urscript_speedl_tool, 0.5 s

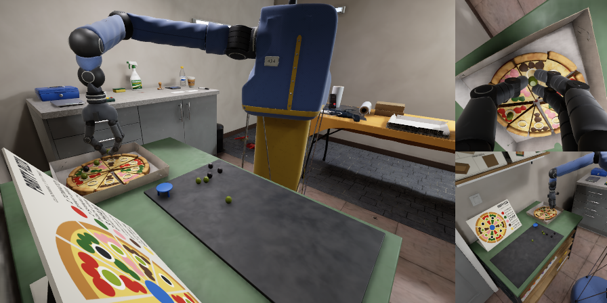R -450 329 743, 0 100 -1, 97 1 25, 8, tips 0 -16 176, 15 14 178, -15 13 178. Base. Camera 394, 1 41 91, 100 -2 0

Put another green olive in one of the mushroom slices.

speedl(in_tool([0.000, 0.002, 0.053, 0.00, 0.00, 0.00]), a=5)
rq_move(248)
set_thumb([0.000, 0.000, 0.000])
set_index([0.000, 0.000, 0.000])
set_middle([0.000, 0.000, 0.000])
set_base([0.000, 0.000, 0.000])
